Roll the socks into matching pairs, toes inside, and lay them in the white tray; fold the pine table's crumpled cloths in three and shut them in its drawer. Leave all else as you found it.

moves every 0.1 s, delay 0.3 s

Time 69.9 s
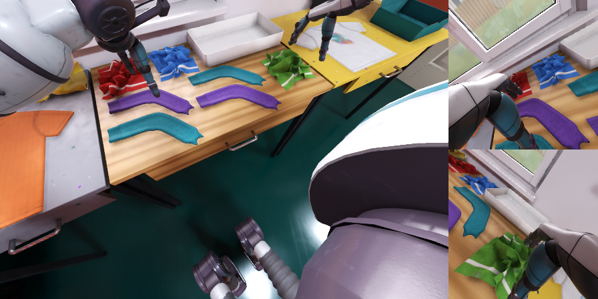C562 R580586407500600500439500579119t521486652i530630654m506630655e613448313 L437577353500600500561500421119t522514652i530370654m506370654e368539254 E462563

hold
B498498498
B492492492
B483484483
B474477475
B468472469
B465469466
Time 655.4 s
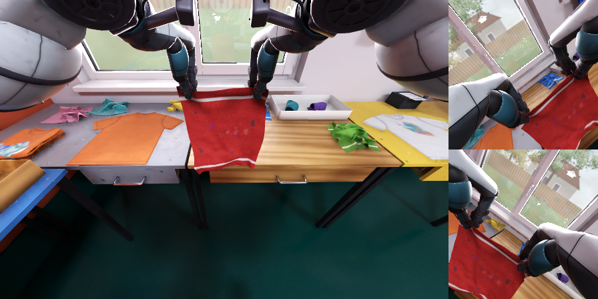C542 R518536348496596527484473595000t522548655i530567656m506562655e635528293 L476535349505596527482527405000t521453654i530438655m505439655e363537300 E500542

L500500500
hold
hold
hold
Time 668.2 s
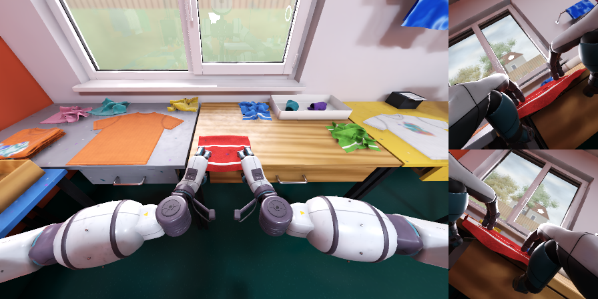C542 R516617356488565575489424564065t521515653i530601655m505601655e638591268 L480616356513565575488576436066t521485653i530399655m506399655e357599267 E500542

R500499499t500505500i500497500m500496500 L500499499t500494500i500503500m500504500
Rt500507500i500495500m500495500 Lt500492500i500505500m500505500
R501498499i500495500m500495500 L499498498i500505500m500505500
R501498499t500504500i500494500m500495500 Lt500495500i500505500m500505500
R500498498t500503500i500494500m500495500 L500498499t500496500i500505500m500505500
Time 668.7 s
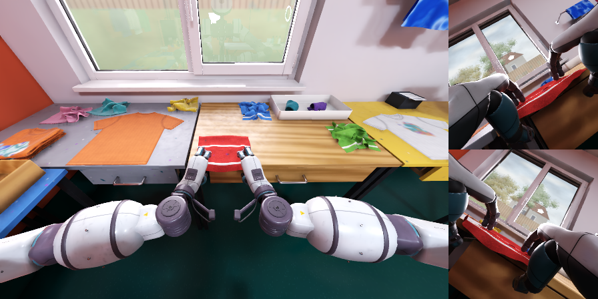C542 R516617356488565575489424564061t521517653i530599655m505599655e638591268 L480616356513565575488576436061t521482653i530401655m506401655e357599267 E500542

R500498498t500503500i500494500m500495500 L500498499i500505500m500505500
R500498498t500504500i500494500m500495500 L500497498t500496500i500506500m500505500
R501498499t500504500i500494500m500495500 L499498498t500496500i500506500m500505500
R501498499t500504500i500493500m500495500 L499498498t500496500i500506500m500505500
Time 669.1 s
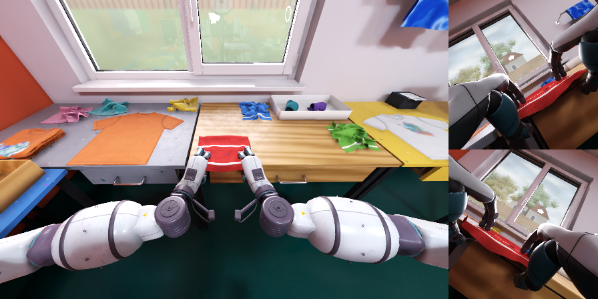C542 R516616355488565575489424564049t522523653i530592655m506592655e639591268 L479615355513565575488576436048t521476653i530407655m506407655e356599266 E500542

R500497498t500504500i500493500m500495500 L499498499t500495500i500506500m500505500
R500497498t500505500i500493500m500495500 L500497498t500495500i500506500m500505500e498497502
R500497498t500505500i500493500m500495500 L500497498t500495500i500506500m500505500e498496502
R501498498t500505500i500493500m500495500 L500497498t500495500i500506500m500505500
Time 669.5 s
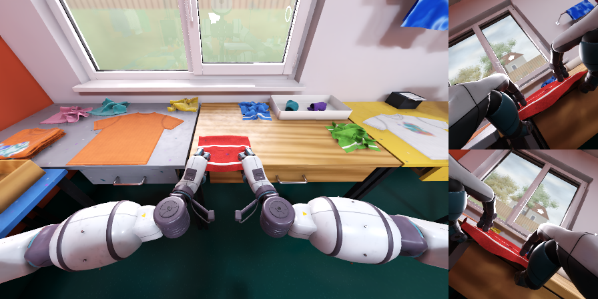C542 R516615355488565575489424564037t522527653i530584655m506586655e639591268 L479614355513565575488576436037t522472654i530414655m506414655e356598266 E500542

R500497497t500505500i500493500m500495500 L500498498t500495500i500506500m500505500
R500498497t499505500i500493500m500495500 L500498498t500495500i500506500m500505500
R500498498t499505500i500493500m500495500 L499498498t500495500i500506500m500505500
R501498498t500506500i500493499m500495500 L499498498t500495500i500506500m500505500
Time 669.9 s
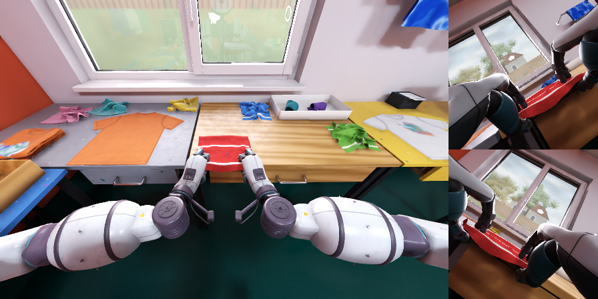C542 R517614354488565575489424564024t522533654i530575655m506580655e639590267 L479613354513565575488576436024t522466654i530422655m506420655e355597266 E500542

R501498498t500506500i500492499m500495500 L500498497t499494500i500506500m500505500
R501499498t500506500i500492499m500495500 L500498497t499494500i500507500m500505500
R500499498t500506500m500495500 L500499497t500494500i500507500m500505500
R500499497t500506500i500497499m500494500 L499499498t500494500i500507499m500505500
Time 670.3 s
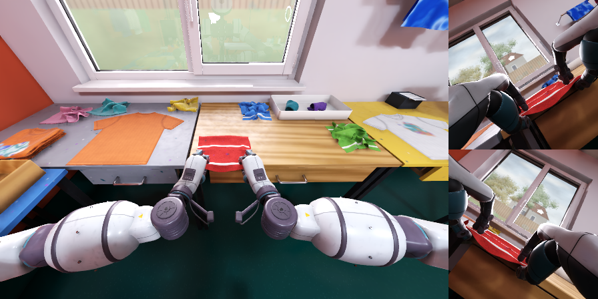C542 R517613353488564575489424564011t521539654i530567655m506574655e640590267 L479612353513565575488576436011t522460654i530429655m506426655e355597266 E500542

Rt500507499m500494500 L500499498t500494500i500506499m500506500
R501500498t500508499m500494500 L500499499t500493499m500506499
Rt500507499m500494499 L500499499t500496499m500506500
Rt500506500 Lt500492498i500505498m500502499
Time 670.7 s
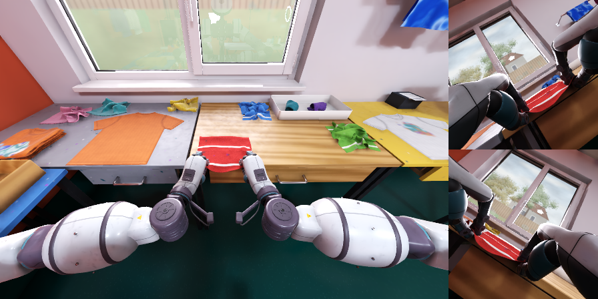C542 R517612352488564575489424564001t522545654i530565656m506567655e640590267 L479612352513565575488576436000t521454654i530435656m506432655e355597266 E500542

R500500500t500504499i499495499m500497499 Lt501488497i500507498m501503498
Rt501508497i499492497m501496498 Lt501484495i499509497m501504497
Rt501511496i499489497m501494498 Lt501484495
Rt501513496i499489497
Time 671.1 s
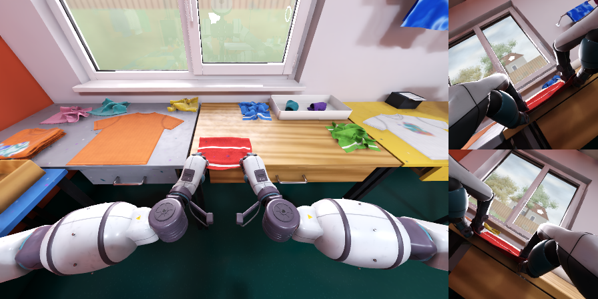C542 R517612351488564575489424563000t521549654i531566656m505563655e640590266 L479611352513565575488576436000t521455655i530437655m505435655e355597266 E500542

L500501500
hold
hold
hold
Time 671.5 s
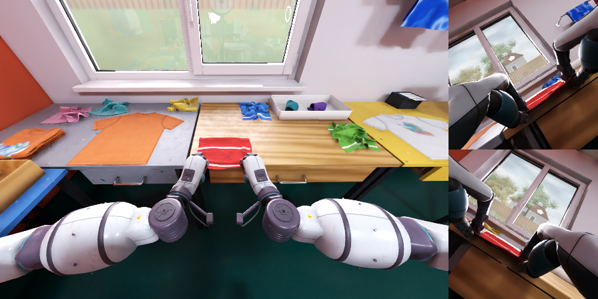C542 R517612351488564576489423563000t521548654i530564655m506562655e640590267 L479611352513565575488576436000t521453654i530436655m506435655e355597266 E500542

R500501497501500501500e501499500 L500500497501500500500
R500501493 L500500493502500499500
R499500488502500500500 L501500487502500499500
R499499484503500500500 L501499484503500500500e497502494
R499499480503500501500 L501499480503500500500
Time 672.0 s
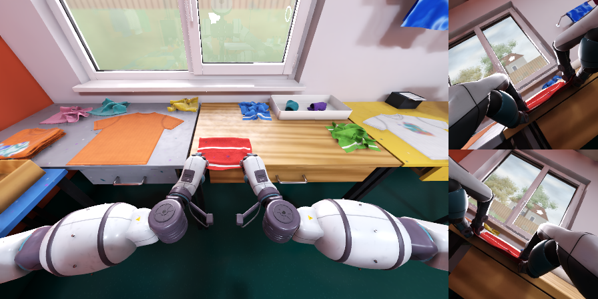C542 R517612350487563576489423563000t521547654i530564655m506561655e641590266 L479611350514564576489577437000t521453654i530436655m506437654e354597265 E500542

R500499478503500501500 L500499478504500499500
R500499475504500501500e503505490 L500499476504500499500
R500499474504500501500e502505490 L500500474504500500500
R500499477504500500500e502506491 L500500477503500500500
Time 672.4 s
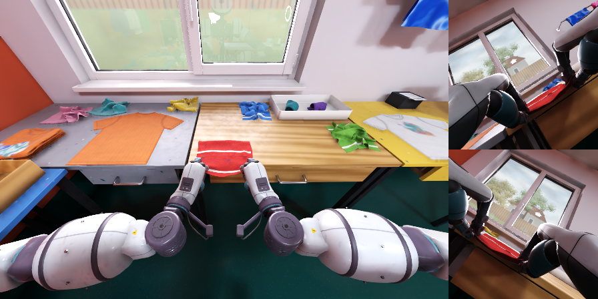C542 R517611343487561578490421560000t521547654i530564655m506561655e641591264 L479611343514561578489579440000t521452654i530436655m506437654e354598262 E500542

R500499483e501505493 L500499483502500500500
R500496495501500500500e500500499 L501495495
R500491506 L500491506
R500487515499500500500 L500487515499500500500
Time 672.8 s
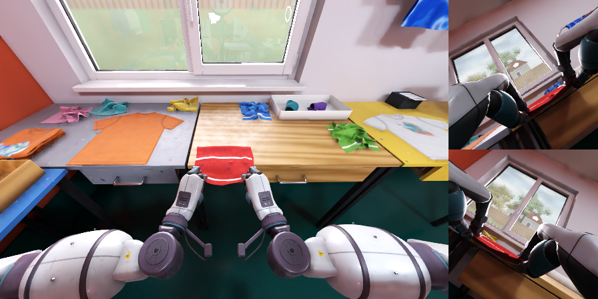C542 R516611333486556582490417555000t521547654i530563655m506561655e642594259 L478610333515557581490582444000t521453654i530436655m506437654e352601256 E500542

R500484519498500500500 L500484519e501491514
R500484520497500500500 L500483520497500500500e501489517
R500485520495500499500 L500485520495500500500e501488517
R500486521491500498500 L500486521491500501500e502486519
